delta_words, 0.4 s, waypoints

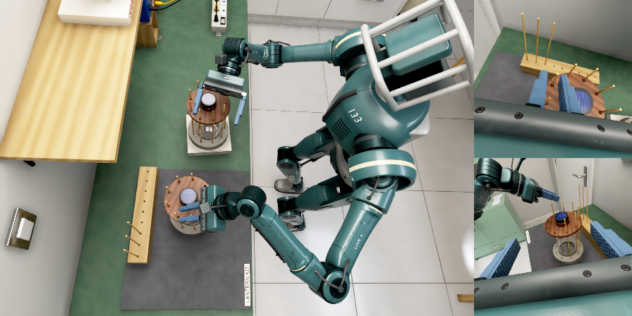R 6 766 451, -23 28 -93, -97 0 24, 110. L -72 832 181, -80 60 -3, -3 0 100, 19. Base. Camera 1972, 8 92 39, 100 -9 0

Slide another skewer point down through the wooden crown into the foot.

R left 1 L left 144 down 2 near 19 cw 1 tipleft 1
